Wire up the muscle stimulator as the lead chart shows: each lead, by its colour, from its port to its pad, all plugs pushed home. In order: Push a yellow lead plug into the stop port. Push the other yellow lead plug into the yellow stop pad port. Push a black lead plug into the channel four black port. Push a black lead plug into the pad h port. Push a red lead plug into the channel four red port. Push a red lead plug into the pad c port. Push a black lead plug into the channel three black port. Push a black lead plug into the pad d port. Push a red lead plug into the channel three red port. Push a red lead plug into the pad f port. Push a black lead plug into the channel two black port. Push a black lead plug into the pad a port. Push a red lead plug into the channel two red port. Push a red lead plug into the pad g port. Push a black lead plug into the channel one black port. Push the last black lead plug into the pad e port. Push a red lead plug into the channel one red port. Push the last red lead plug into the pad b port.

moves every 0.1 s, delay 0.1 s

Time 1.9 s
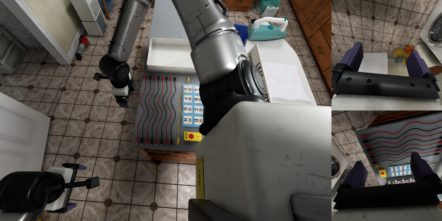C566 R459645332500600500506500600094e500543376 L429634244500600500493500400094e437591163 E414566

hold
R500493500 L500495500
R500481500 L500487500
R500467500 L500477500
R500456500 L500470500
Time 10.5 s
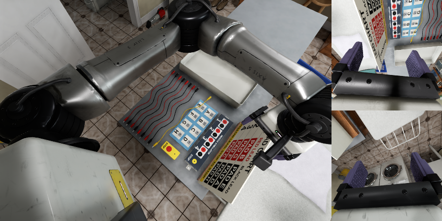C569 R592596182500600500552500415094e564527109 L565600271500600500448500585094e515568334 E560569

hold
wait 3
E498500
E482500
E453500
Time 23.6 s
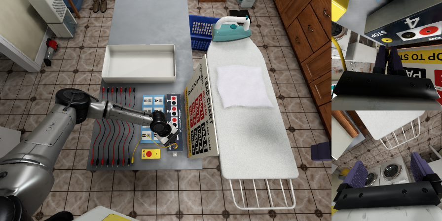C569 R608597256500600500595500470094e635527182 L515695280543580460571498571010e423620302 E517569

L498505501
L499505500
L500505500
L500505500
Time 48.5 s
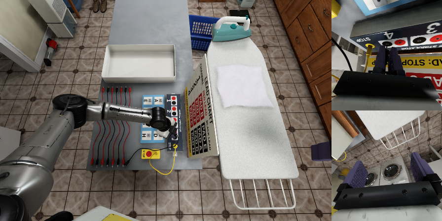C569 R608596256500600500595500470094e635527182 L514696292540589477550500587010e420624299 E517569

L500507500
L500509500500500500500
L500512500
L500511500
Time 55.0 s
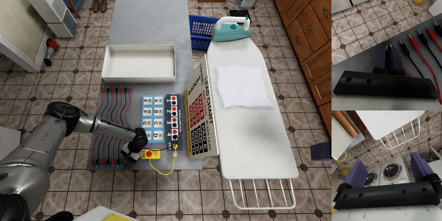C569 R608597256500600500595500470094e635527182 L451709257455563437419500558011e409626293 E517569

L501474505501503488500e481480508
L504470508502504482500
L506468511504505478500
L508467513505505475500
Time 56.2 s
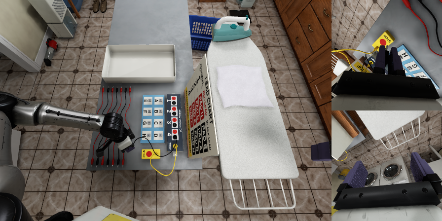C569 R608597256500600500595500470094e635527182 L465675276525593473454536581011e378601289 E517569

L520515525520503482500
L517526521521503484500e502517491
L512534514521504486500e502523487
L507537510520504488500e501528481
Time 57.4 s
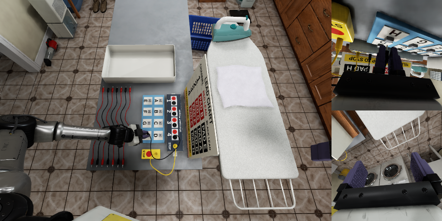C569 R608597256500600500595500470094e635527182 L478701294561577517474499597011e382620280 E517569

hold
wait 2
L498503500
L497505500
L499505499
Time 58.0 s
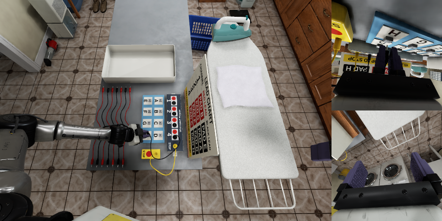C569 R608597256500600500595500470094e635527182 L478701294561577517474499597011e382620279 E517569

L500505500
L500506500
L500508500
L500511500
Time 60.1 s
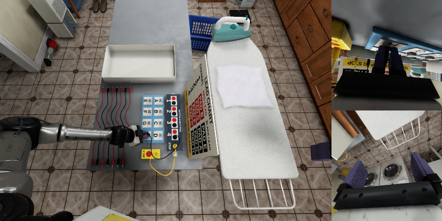C569 R608597256500600500595500470094e635527182 L477706294562577517474499597021e383622278 E517569

L500498499
L496489498
L492479498
L487469499501502502500
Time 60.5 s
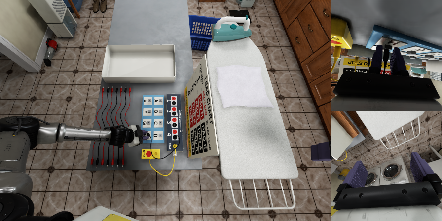C569 R608597256500600500595500470094e635527182 L476702293561577517474499597021e380619278 E517569

L483462498504506503500
L481459501509512506500
L481461505513518509500
L482465514516520511500
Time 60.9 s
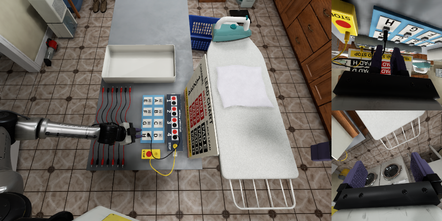C569 R608597256500600500595500470094e635527182 L468686293558580517487488598021e372603281 E517569

L481472522517519512500
L483482529518518512500
L486491534519518513500
L490497536519516514500e506488513
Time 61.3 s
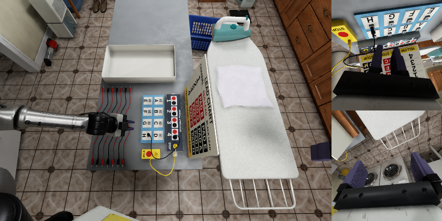C569 R608597256500600500595500470094e635527182 L461675304549584524520463591021e370592285 E517569

L491499537519515514500
L492501536520514515500
L492503535520513516500
L493504534520512516500
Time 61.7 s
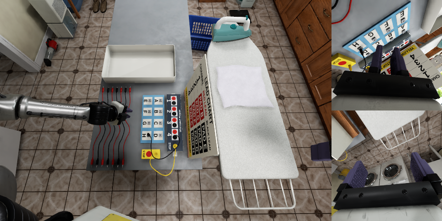C569 R608597256500600500595500470094e635527182 L457675320537584539549446569021e374590290 E517569

L493505534520512517500
L493506533520511518500
L494507533520510518500
L494509532519509519500
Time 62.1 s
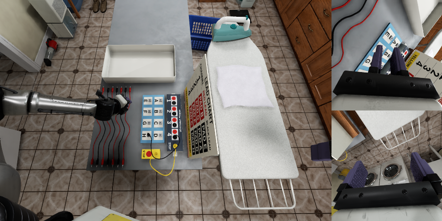C569 R608597256500600500595500470094e635527182 L454677335524577559574446541021e379593294 E517569

L494511531518509520500e520509513
L493514530518508521500e523511513
L493517529517507522500
L493522527515507522500
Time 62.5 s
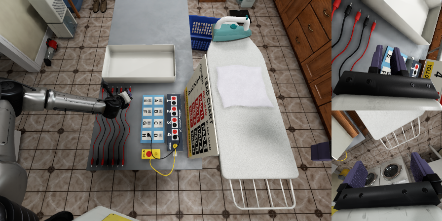C569 R608597256500600500595500470094e635527182 L451683350511563577592464516021e389599300 E517569

L493526525514507522500
L493527521512505521500
L496527515510504517500
L498524509506502510500
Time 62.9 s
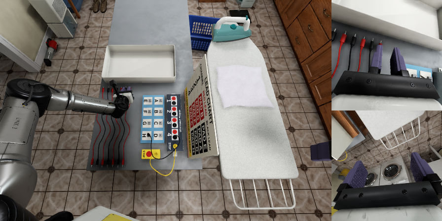C569 R608597256500600500595500470094e635527182 L448694360501548588600494503021e402609302 E517569

L498521505502501504500
L498516502
L499510501
L500505500
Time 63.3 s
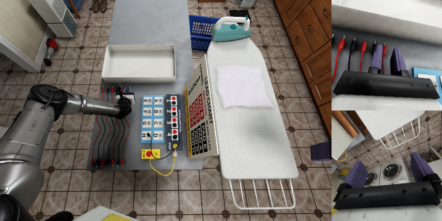C569 R608597256500600500595500470094e635527182 L447702362500545589600500500021e406614301 E517569

Le503499503
hold
hold
L499506511500499500497
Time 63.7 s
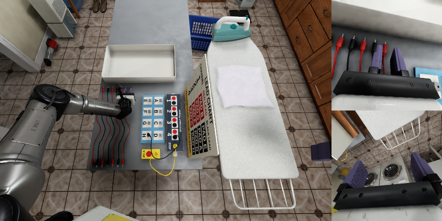C569 R608597256500600500595500470094e635527182 L447702363499545589600500501021e407613302 E517569

L498511521
L499512517
L499512507
L499509501
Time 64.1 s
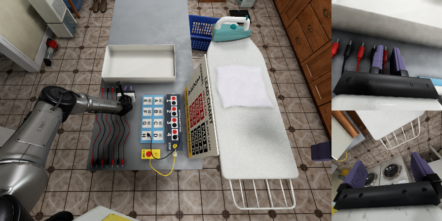C569 R608596256500600500595500470094e635527182 L447707369499545589600500501018e413618301 E517569

L500504500
L500501500
hold
L500501500500500500482
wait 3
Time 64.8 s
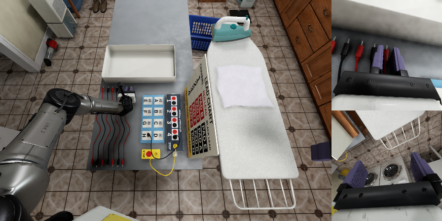C569 R608597256500600500595500470094e635527182 L447709369499545589600500501018e413619301 E517569

hold
hold
hold
hold
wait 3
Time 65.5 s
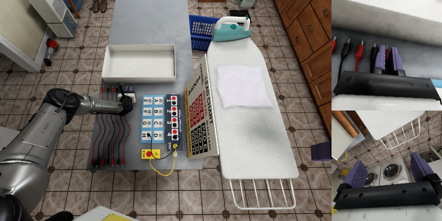C569 R608597256500600500595500470094e635527182 L447709369499545589600500502010e413619301 E517569

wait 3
L502490499498499499500
L504479496497496497500
L509468491495492494500
L517463483491489491500e484472510
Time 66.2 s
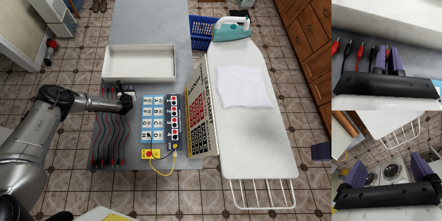C569 R608597256500600500595500470094e635527182 L449700367495549587600495508010e408612303 E517569

L525461476488487488500e487471510
L530462471485486486500
L533467466483486485500
L535470465482487484500
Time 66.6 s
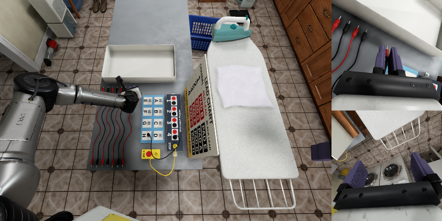C569 R608597256500600500595500470094e635527182 L461684354491568572593480531010e403602306 E517569

L537475463481489484500
L538479462479490483500
L540483460478491483500e506494505
L542486459477493484500
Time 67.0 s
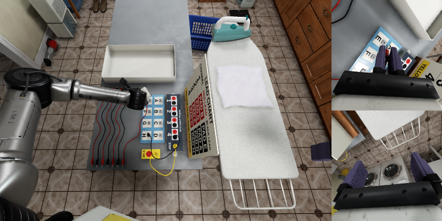C569 R608597256500600500595500470094e635527182 L478674337501588547580471552010e404598308 E517569

L543490459476495485500
L544494457475497485500
L545498456474498486500
L545504456474499488500
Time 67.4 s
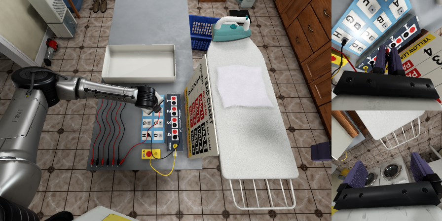C569 R608597256500600500595500470094e635527182 L496671318520597512571477566010e410601309 E517569

L543517458474500490500
L539528462475501492500
L528536472479501494500
L516539483483501496500
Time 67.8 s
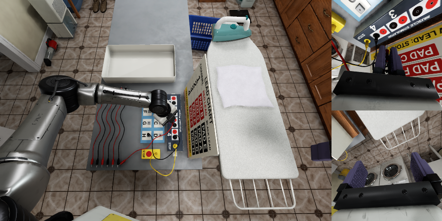C569 R608597256500600500595500470094e635527182 L513682302531592477570494571010e421612307 E517569

L507534492489500498500
L503525497495500499500e510512494
L501517499
L500510500
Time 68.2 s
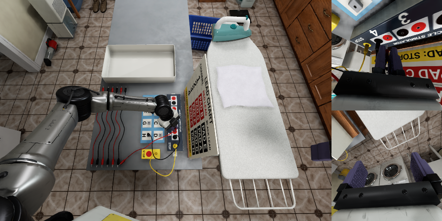C569 R608597256500600500595500470094e635527182 L515693300533589467570500571010e426619303 E517569

L500505500
hold
hold
hold
L498501501
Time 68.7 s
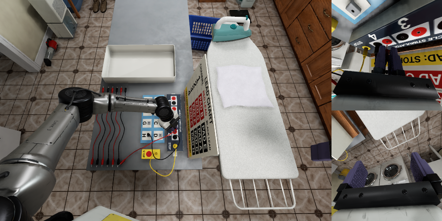C569 R608597256500600500595500470094e635527182 L515695300532589467570500571010e426620303 E517569

L497503501
L498505501
L500506500
L501506500
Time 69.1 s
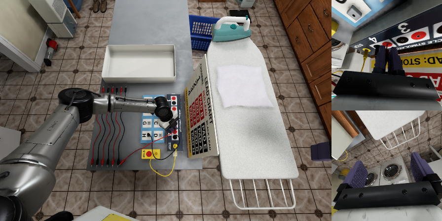C569 R608597256500600500595500470094e635527182 L514697300532589467570500571010e426621302 E517569

L500508500
L499510500
L499512500
hold
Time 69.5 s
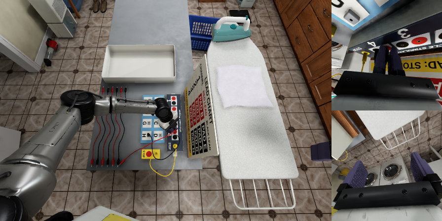C569 R608597256500600500595500470094e635527182 L514700300533588467571500571010e427622301 E517569

hold
L499502500
L499499500
hold
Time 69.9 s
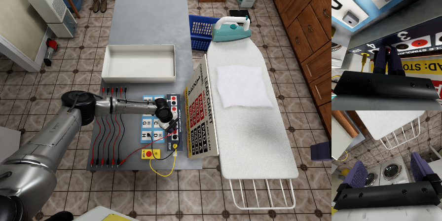C569 R608597256500600500595500470094e635527182 L514700300533589467570500571010e427622301 E517569

hold
L499499500500500500515
L499499500500500500511
hold
hold
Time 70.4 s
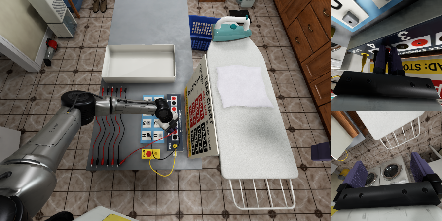C569 R608597256500600500595500470094e635527182 L514700300533589468570500571018e427622301 E517569

L500498501
L497490503
L494480506
L489469510498499502500
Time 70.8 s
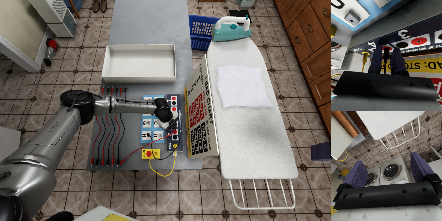C569 R608597256500600500595500470094e635527182 L513697301533589468570500571021e425620303 E517569

L486461510496497505500e485475513
L483458509494492512500
L479458506491488518500
L474465498490487521500
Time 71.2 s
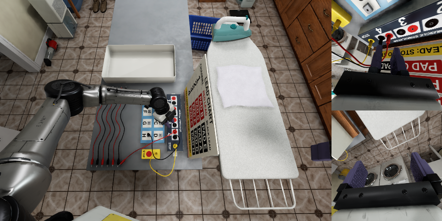C569 R608597256500600500595500470094e635527182 L506679305524590464563514577021e419608308 E517569

L468474490491487523500
L466486482492488524500
L466495477493488524500
L467503474494488525500e496495501
